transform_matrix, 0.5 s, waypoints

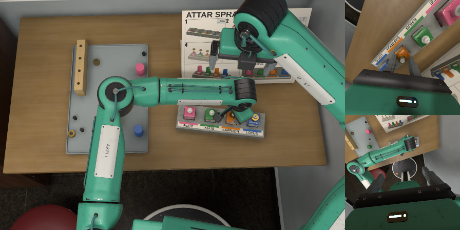R 490 -47 562, 0 1 -100, 0 -100 -1, 110. L 546 -102 79, 1 0 -100, 82 57 0, 35. Base. Camera 101 60 1344, 32 3 -95, 11 -99 0
right matrix: 1.000 -0.001 0.003 0.490 -0.001 -1.000 0.007 -0.047 0.003 -0.007 -1.000 0.562; gripper: 0.110
left matrix: -0.565 0.825 0.006 0.546 0.825 0.566 -0.004 -0.102 -0.007 0.002 -1.000 0.079; gripper: 0.035
base: 0.000 0.000 0.000

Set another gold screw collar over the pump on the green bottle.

left matrix: -0.642 0.767 0.004 0.545 0.767 0.642 -0.003 -0.102 -0.005 0.001 -1.000 0.097
